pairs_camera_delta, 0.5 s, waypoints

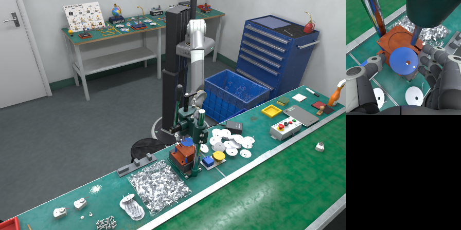R 87 150 1497, -23 96 -15, -96 -20 19, 84, tips 0 -55 176, 30 52 178, 0 52 178, -30 52 178. Base. Camera 1937, 3 -79 -62

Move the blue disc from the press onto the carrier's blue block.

grip=-16 thumb thumb_x=+0 thumb_y=+8 thumb_z=+0 index index_x=+0 index_y=-8 index_z=+0 middle middle_x=+0 middle_y=-8 middle_z=+0 ring ring_x=+0 ring_y=-8 ring_z=+0
